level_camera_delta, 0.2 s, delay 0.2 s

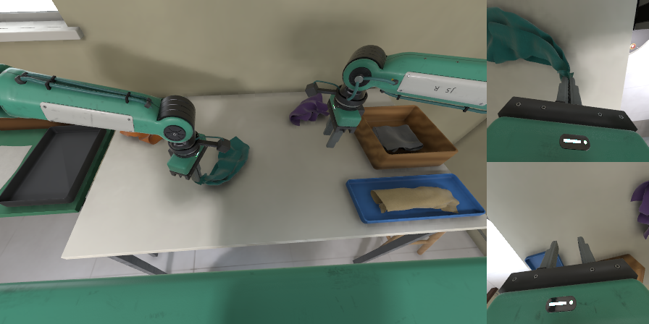R 251 430 413, -1 100 0, 7 0 100, 40. L -132 479 311, 0 100 0, -31 0 -95, 2. Head -3 53. Camera 573, 0 80 60, 100 0 0

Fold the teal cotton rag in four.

R500500500 L481547457500500500501
